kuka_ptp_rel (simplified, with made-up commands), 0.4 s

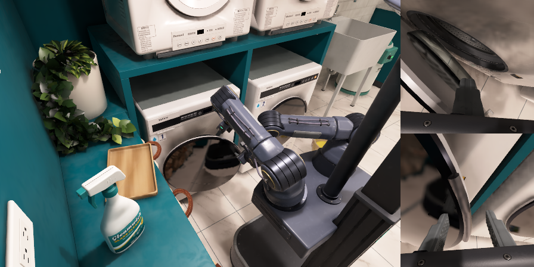R joints -54 106 -28 92 64 -44 -21, 505 -34 553, 82 -23 -53, 3 -89 45, 53. L joints -4 77 21 74 -89 55 97, 609 63 649, 36 24 -90, 40 -91 -8, 0. Torso joints 417. Camera -231 692 1547, 65 -39 -65, -51 -86 1

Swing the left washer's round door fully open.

R: PTP_REL {A1 0.00, A2 0.06, A3 0.01, A4 0.01, A5 -0.12, A6 -0.04, A7 0.10}
R: GRIP(79.6)
